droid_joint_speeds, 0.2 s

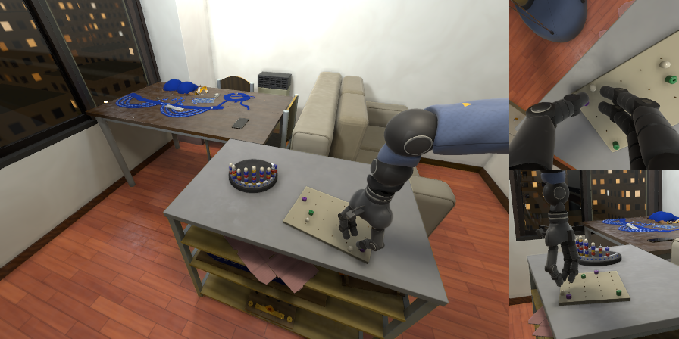R joints 117 51 -119 136 -73 5 144, 543 -263 72, 2 0 -100, 89 46 2, 17, tips 0 -21 176, 15 19 178, -15 18 178. Torso joints 555. Base. Camera 140 1 624, 79 8 -61, 9 -100 -1

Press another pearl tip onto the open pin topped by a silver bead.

[-0.09, 0.02, -0.02, -0.01, 0.03, -0.06, -0.01, 0.89, 0.000, 0.000, 0.000, 0.000, 0.000, 0.000, 0.000, 0.000, 0.000, 0.000, 0.000, 0.000, 0.00]
